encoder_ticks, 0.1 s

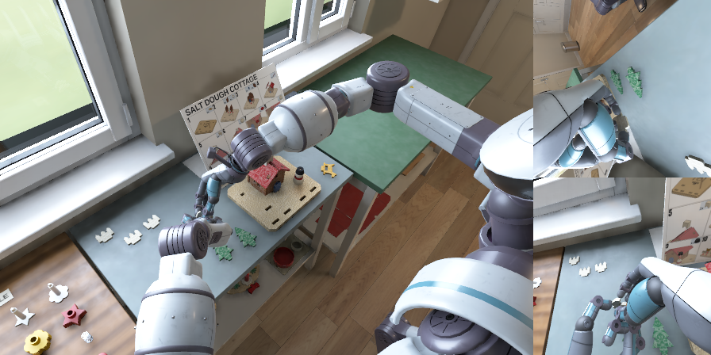R joints 116 19 -96 98 69 -58 121, 712 218 111, -24 66 -71, 82 -25 -51, 20, tips 21 38 153, 30 79 154, 6 79 154. L joints 64 63 -41 117 88 -52 -123, 702 226 96, 83 -29 -48, 53 70 48, 22, tips 24 -27 134, 25 -89 135, 8 -50 80. Torso joints 393. Base. Camera 226 533 926, 42 -50 -75, -72 -69 6
3371,2269,952,3164,2838,1385,3425,20,21,38,153,30,79,154,6,79,154,2781,2769,1587,3378,3051,1455,646,22,24,-27,134,25,-89,135,8,-50,80,393,0,0,2048

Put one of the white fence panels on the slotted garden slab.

3371,2269,952,3165,2837,1385,3425,0,25,61,146,31,65,149,7,66,148,2781,2769,1587,3378,3051,1455,646,7,24,-30,133,25,-84,134,8,-50,80,393,0,0,2048
